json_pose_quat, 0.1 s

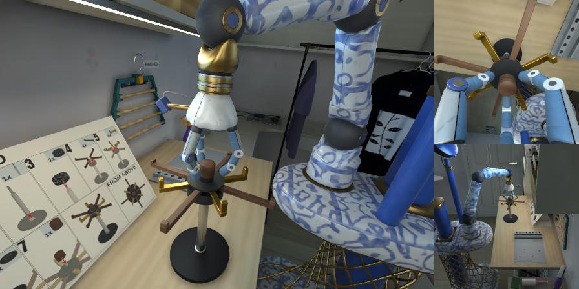R 384 345 1109, 1 0 -100, -34 -94 0, 50, tips 0 -33 147, 28 16 146, -28 17 146. Base. Camera 278 676 1316, 24 -88 -41, -95 -30 9
{"arm": {"position": [0.384, 0.345, 1.109], "rotation": [0.001, 0.985, -0.172, 0.003], "gripper": 0.050, "thumb": [0.000, -0.033, 0.147], "index": [0.028, 0.016, 0.146], "middle": [-0.028, 0.017, 0.146]}, "base": [0.000, 0.000, 0.000]}

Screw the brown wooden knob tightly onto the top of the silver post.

{"arm": {"position": [0.384, 0.345, 1.114], "middle": [-0.029, 0.017, 0.146]}}
